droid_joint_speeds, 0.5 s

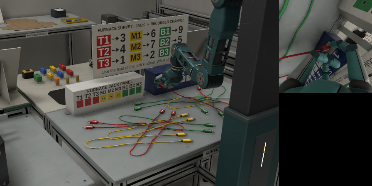R joints 11 4 103 1 -103 -12, 500 -61 56, 69 1 -72, 72 1 69, 36, tips 0 29 107, 21 12 152, -21 12 152. Torso joints 783. Base. Camera -836 1017 730, 76 -53 -39, -57 -82 3

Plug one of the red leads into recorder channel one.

[0.04, -0.13, 0.15, 0.00, -0.02, -0.04, 0.74, 0.000, 0.000, 0.000, -0.001, 0.000, 0.000, 0.002, -0.002, 0.002, 0.000, 0.000, 0.000, 0.000]
